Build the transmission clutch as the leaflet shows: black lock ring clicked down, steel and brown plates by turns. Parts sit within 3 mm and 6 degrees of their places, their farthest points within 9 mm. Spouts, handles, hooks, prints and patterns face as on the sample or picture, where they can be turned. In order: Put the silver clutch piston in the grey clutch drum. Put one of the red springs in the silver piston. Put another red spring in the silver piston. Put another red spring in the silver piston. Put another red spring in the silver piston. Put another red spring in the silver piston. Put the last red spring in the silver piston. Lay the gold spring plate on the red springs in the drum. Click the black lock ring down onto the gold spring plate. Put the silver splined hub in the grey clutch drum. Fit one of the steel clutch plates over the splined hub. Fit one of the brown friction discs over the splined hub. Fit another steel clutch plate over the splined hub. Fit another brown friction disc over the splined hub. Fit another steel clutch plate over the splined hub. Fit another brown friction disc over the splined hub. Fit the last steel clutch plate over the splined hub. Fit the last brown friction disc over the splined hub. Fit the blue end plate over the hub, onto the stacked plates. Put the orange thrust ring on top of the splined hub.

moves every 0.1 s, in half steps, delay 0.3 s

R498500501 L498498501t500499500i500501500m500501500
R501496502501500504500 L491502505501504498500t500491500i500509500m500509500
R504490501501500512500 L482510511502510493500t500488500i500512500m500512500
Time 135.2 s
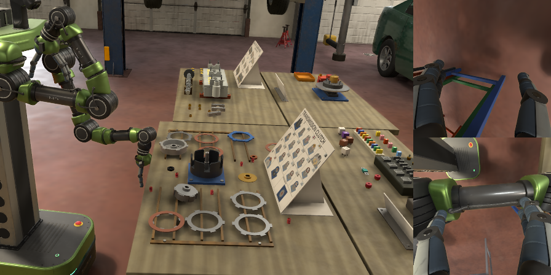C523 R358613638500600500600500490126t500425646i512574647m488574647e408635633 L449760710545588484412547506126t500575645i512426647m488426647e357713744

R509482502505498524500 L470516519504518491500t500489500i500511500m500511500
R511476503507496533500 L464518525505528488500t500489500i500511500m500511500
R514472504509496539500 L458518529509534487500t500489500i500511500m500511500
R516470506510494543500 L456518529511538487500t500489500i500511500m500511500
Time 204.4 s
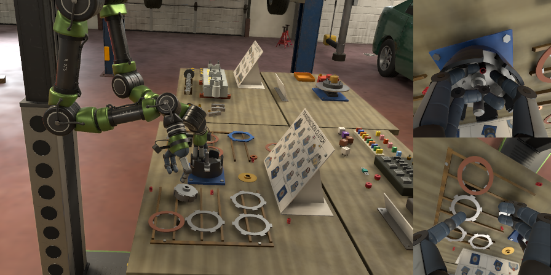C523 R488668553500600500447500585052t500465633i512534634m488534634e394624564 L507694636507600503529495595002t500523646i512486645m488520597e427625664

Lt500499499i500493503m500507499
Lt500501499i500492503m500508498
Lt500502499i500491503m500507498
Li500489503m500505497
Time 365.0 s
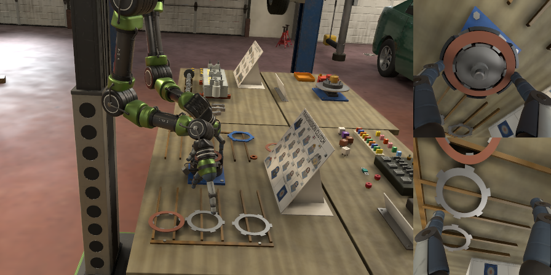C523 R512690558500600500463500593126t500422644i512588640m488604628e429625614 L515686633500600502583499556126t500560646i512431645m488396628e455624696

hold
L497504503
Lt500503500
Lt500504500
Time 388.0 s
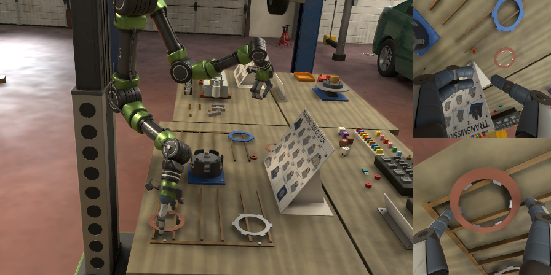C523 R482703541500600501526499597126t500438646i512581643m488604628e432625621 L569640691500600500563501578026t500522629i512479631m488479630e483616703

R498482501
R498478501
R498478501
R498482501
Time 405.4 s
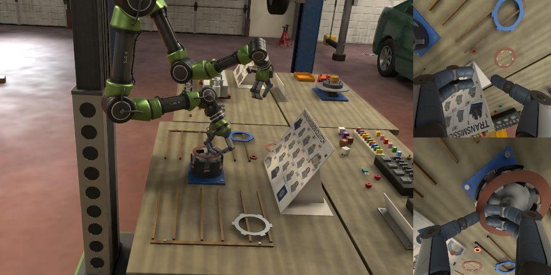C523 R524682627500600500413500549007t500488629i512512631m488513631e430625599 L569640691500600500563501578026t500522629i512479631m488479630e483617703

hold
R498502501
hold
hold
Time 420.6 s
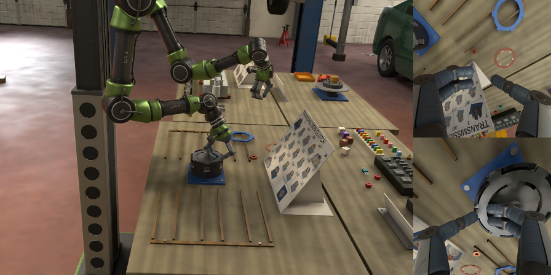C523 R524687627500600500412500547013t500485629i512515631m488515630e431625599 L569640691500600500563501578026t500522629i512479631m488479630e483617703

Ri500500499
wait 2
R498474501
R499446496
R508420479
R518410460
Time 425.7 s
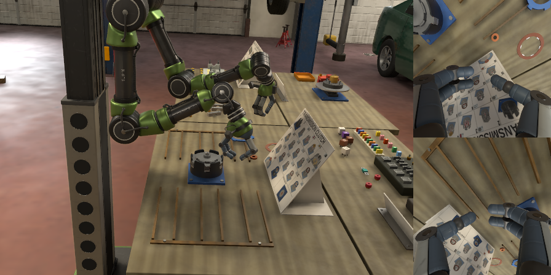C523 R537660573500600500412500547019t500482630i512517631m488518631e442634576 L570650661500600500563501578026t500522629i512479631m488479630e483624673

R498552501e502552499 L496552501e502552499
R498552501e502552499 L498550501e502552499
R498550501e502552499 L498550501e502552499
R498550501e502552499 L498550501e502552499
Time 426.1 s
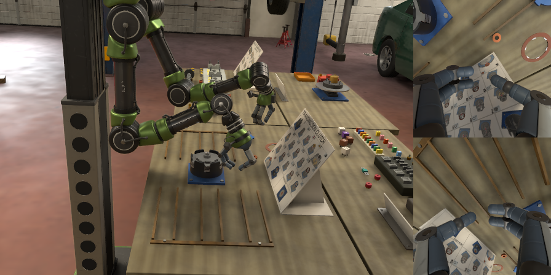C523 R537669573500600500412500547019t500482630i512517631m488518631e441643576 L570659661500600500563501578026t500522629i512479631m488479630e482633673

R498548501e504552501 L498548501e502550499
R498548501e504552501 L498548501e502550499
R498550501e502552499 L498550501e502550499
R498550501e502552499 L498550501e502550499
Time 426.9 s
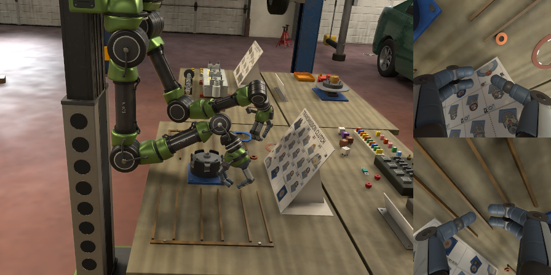C523 R537687573500600500412500547019t500482630i512517631m488518631e441661576 L570677661500600500563501578026t500522629i512479631m488479630e482651673

hold
hold
L510506522
L526516547500498500500
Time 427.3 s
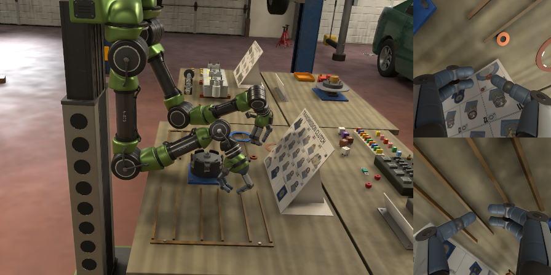C523 R537692572500600500412500547019t500482630i512517631m488518631e442668576 L570681661500600500563501578026t500522629i512479631m488479630e483658673

L542524573
L553530591502496499500
L558532600
L561532603501496498500
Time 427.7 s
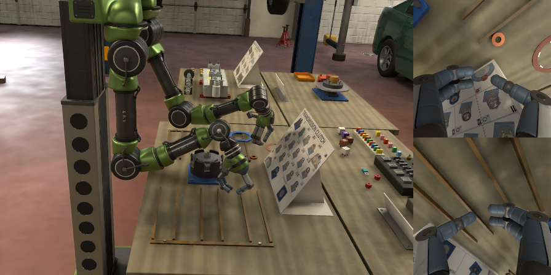C523 R537692572500600500412500547019t500482630i512517631m488518631e442668576 L573683665500600500562501578026t500522629i512479631m488479630e484658674

L561532603
L559532604501496498500
R498498501 L561532603
L561534603503496497500
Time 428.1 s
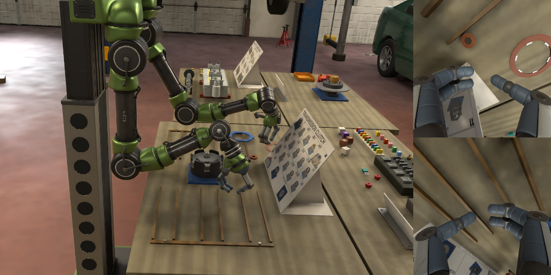C523 R537692573500600500412500547019t500482630i512517631m488518631e442668576 L583689682499600500561500580026t500522629i512479631m488479630e489655679

L561534603
L558532600503496497500
L553528591
L545524578
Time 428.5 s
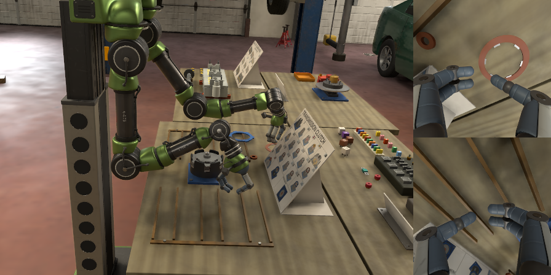C523 R537692573500600500412500547019t500482630i512517631m488518631e442668576 L594695700500600501559499581026t500522629i512479631m488479630e497651685

L534516559501498498500
L522510541
L510504522
L503502512
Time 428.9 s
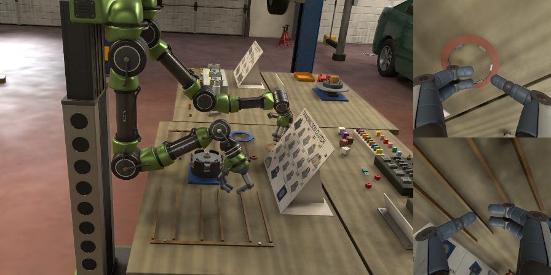C523 R537692573500600500412500547019t500482630i512517631m488518631e442668576 L603700715500600502558498582026t500522629i512479631m488479630e505644691

hold
hold
hold
hold
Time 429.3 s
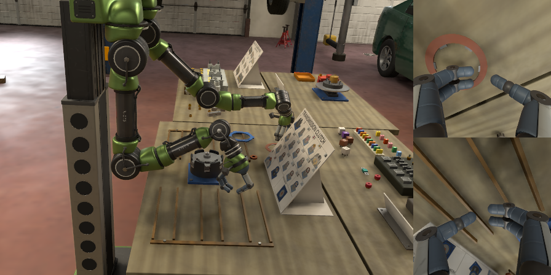C523 R537692573500600500412500547019t500482630i512517631m488518631e442668576 L605701719501600502557498582026t500522629i512479631m488479630e509640694

hold
L499518498
L500536500
L500542500
L498534501
L498520499499500498500
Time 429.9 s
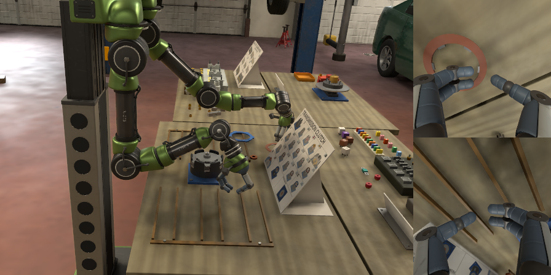C523 R537692573500600500412500547019t500482630i512517631m488518631e442668576 L606703719501600502557498582026t500522629i512479631m488479630e509640694

hold
hold
Lt500500501
hold
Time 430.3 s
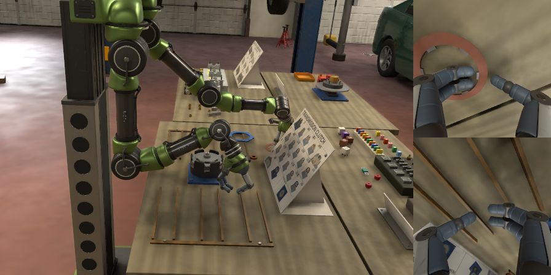C523 R537692573500600500412500547019t500482630i512517631m488518631e442668576 L606708720501600502557497582026t500522629i512479631m488479630e510639694

hold
Lt500496500i500505500m500504500
L498502499t500495500
Li500505500m500504500
Lt500496500i500505500m500504500
Lt500496500i500505500m500504500
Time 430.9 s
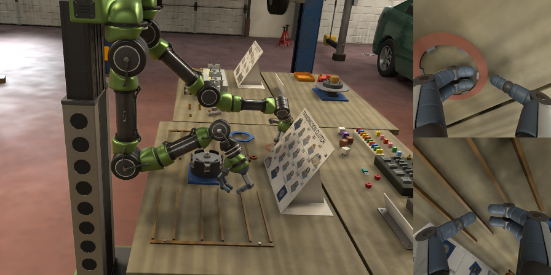C523 R537692573500600500412500547019t500482630i512517631m488518631e442668576 L606708720502600502557497582020t500520629i512482631m488482630e510639694

L496502499i500505500m500504500
Lt500496501i500499500m500504500
Lt500496501m500504500
Lm500504501
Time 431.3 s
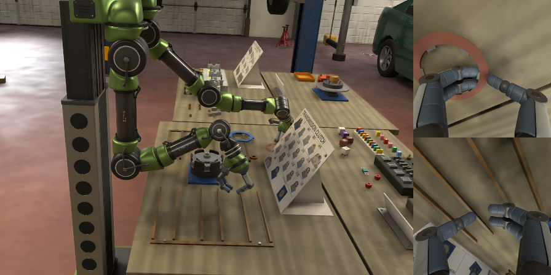C523 R537692573500600500412500547019t500482630i512517631m488518631e442668576 L606708720502600502557497582012t500515629i512486630m488485630e510639694

Lt500495500m500499500
Lt500495500m500500499
Lt500495500m500500499
Lt500495500
Lt500495496i500506497m500506497
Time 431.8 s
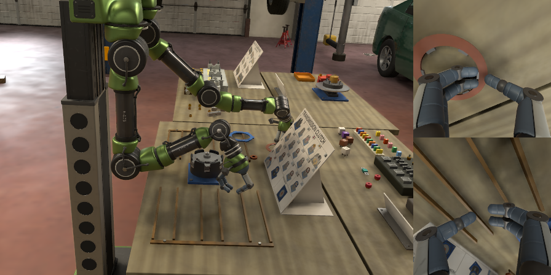C523 R537692573500600500412500547019t500482630i512517631m488518631e442668576 L606708720502600502557497582009t500512629i512485631m488487632e510639694

Lt500489492i500511495m500511494
Lt500485487i500515491m500515491
Li500515492
Lm500514492
L496502499
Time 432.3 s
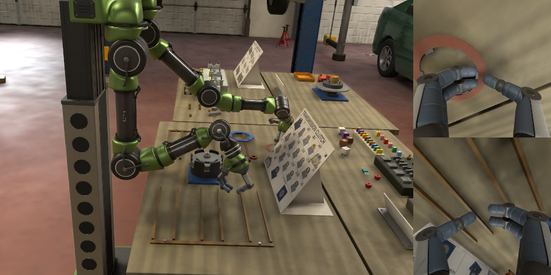C523 R537692573500600500412500547019t500482630i512517631m488518631e442668576 L606708720502600502557497582008t500510629i512484631m488486631e510639694

hold
L498500499
hold
L498498499
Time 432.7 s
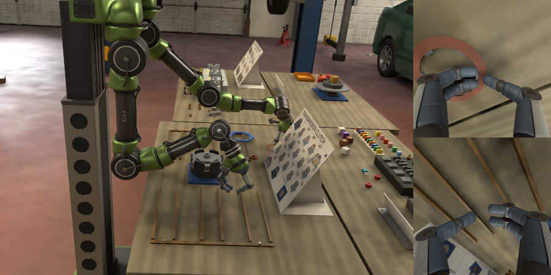C523 R537692573500600500412500547019t500482630i512517631m488518631e442668576 L606708720502600502557497582007t500510629i512484630m488487631e510639694

L496496499
L496490499
L498486501
L498480501
L498478501
L498480499
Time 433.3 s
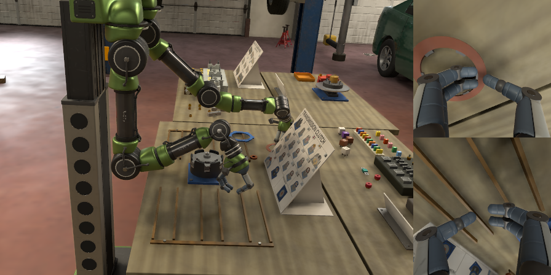C523 R537692573500600500412500547019t500482630i512517631m488518631e442668576 L606708719502600502557497582007t500510629i512484631m488487631e510640694

L498484499
Lt500485490m500515491
hold
L498496501
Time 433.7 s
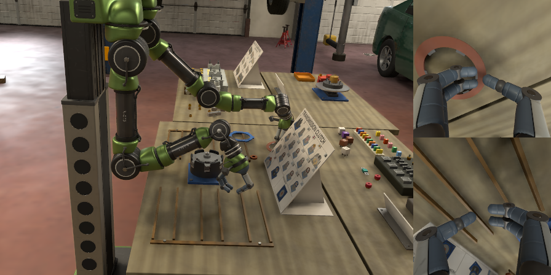C523 R537692573500600500412500547019t500482630i512517631m488518631e442668576 L606705720502600502557497582007t500509628i512484631m488486631e509640694

hold
hold
L498484499
L496468499
L490450493t500486491i500515491
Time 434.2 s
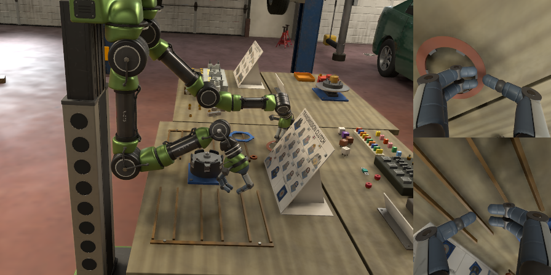C523 R537692573500600500412500547019t500482630i512517631m488518631e442668576 L606704720502600502557497582007t500509628i512483631m488486632e509640694

L481440485498502501500
L455442461
L430452439499504502500
L408464420499504502500
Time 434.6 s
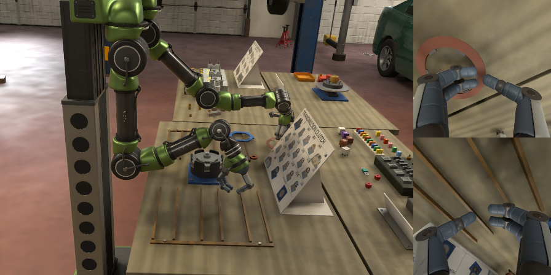C523 R537692573500600500412500547019t500482630i512517631m488518631e442668576 L605699719502600502557497582007t500509628i512484631m488486632e508641694

L400472412499504502500
L394478408499504502500
L394484408499504502500
L402492414497504503500
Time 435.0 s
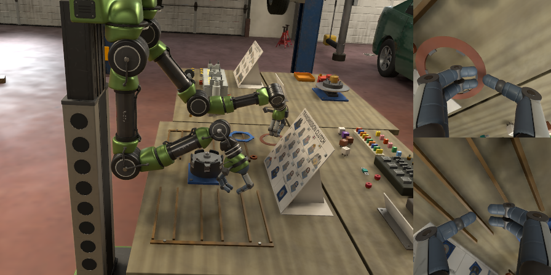C523 R537692573500600500412500547019t500482630i512517631m488518631e442668576 L594691709502600501559498581007t500509628i512484631m488486631e499649690

L414498425497504503500
L434508444
L456514463499502502500
L476512480t500487492i500516490m500515490
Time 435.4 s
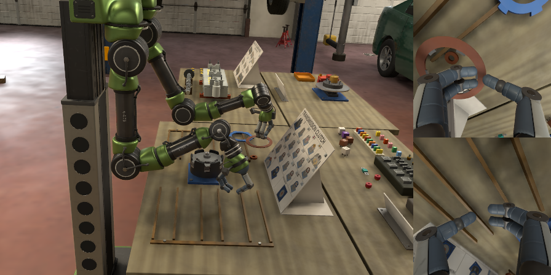C523 R537692573500600500412500547019t500482630i512517631m488518631e442668576 L577688693501600501561499579007t500509628i512484631m488486631e485658684

hold
hold
hold
hold
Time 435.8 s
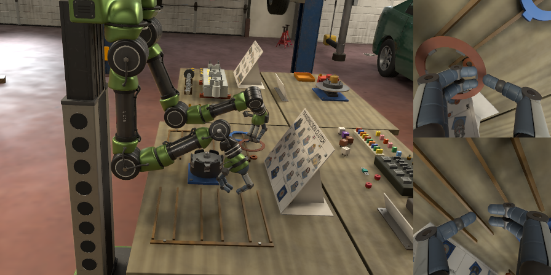C523 R537692573500600500412500547019t500482630i512517631m488518631e442668576 L570690687500600500562500579007t500510628i512484631m488487631e477661682

R498492501e502492499 L498490501e502492499
R498478501e502480499 L498478501e502478499
R498460501e502464499 L500460500e502462499
R498444501e504452501 L498444501e504452499
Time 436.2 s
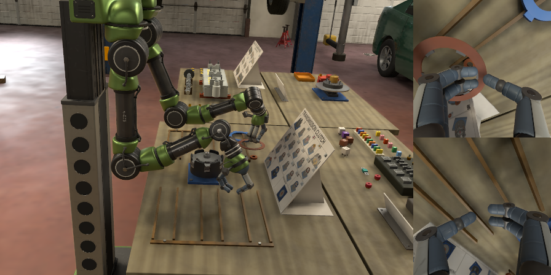C523 R537692573500600500412500547019t500482630i512517631m488518631e442668576 L569690687500600500562500579007t500510629i512485631m488487631e477661682

R498436501e506448500 L498434501e504446499
R498440501e504448501 L498438501e504446499
R498446499e502448501 L498444501e502448499
R498446499e502448499 L498446501e502448499
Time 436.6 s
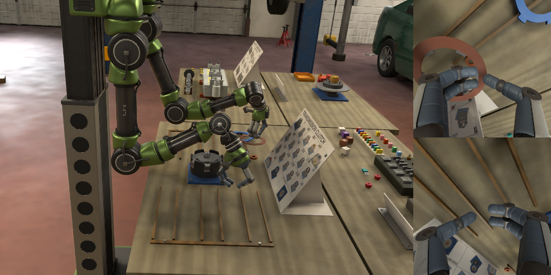C523 R537685573500600500412500547019t500482630i512517631m488518631e442663576 L570683687500600500562500579007t500510629i512485631m488487631e477656682

R498448499e502448499 L498448501e500448500
R498446501e502448499 L498446499e502448499
R498448501e502448499 L498448499e500448500
R498448501e502448499 L498446499e502448499
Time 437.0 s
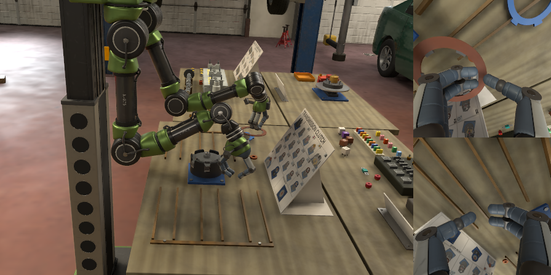C523 R537675573500600500412500547019t500482630i512517631m488518631e443654576 L569674687500600500562500579007t500510629i512485631m488487631e477647682

R498450501e500448500 L498450501e500448500
R498460501e496448499 L498458501e498448501
R498474501e496462499 L498474501e498464501
hold
